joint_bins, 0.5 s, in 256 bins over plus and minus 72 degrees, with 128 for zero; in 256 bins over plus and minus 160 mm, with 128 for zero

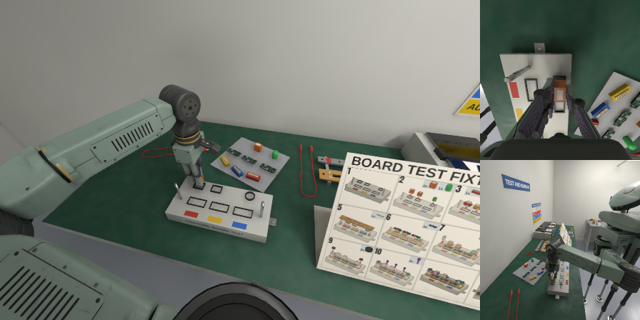R joints -74 103 80 115 74 93 65, 644 109 86, 0 0 -100, 96 -30 0, 19. Torso joints 618. Base. Head -3 43. Camera 239 -4 533, 73 -4 -69, -5 -100 0

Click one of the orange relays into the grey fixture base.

128 127 129 129 129 127 128 0 128 128 128 128 128 128
